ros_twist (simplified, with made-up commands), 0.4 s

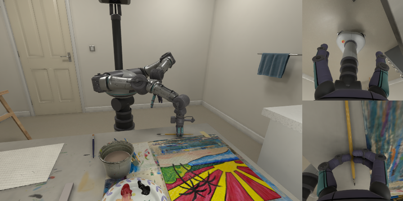R 467 -108 -2, -1 0 -100, 59 -81 0, 2, tips 0 -8 84, 8 5 84, -8 5 84. L 275 -4 89, 0 0 -100, 0 -100 0, 83, tips 0 50 96, 8 -49 97, -8 -49 97. Camera 693 -696 388, -52 79 -33, 83 55 1

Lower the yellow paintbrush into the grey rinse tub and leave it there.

right_twist: {linear: {x: 0.000, y: 0.001, z: 0.030}, angular: {x: 0.00, y: 0.00, z: 0.00}}
right_gripper: {position: 0.000}
right_thumb: {thumb_x: 0.000, thumb_y: 0.000, thumb_z: 0.000}
right_index: {index_x: 0.000, index_y: 0.000, index_z: 0.000}
right_middle: {middle_x: 0.000, middle_y: -0.003, middle_z: -0.001}
left_twist: {linear: {x: 0.000, y: 0.000, z: 0.000}, angular: {x: 0.00, y: 0.00, z: 0.00}}
left_gripper: {position: 0.083}
left_thumb: {thumb_x: 0.000, thumb_y: 0.000, thumb_z: 0.000}
left_index: {index_x: 0.000, index_y: 0.000, index_z: 0.000}
left_middle: {middle_x: 0.000, middle_y: 0.000, middle_z: 0.000}
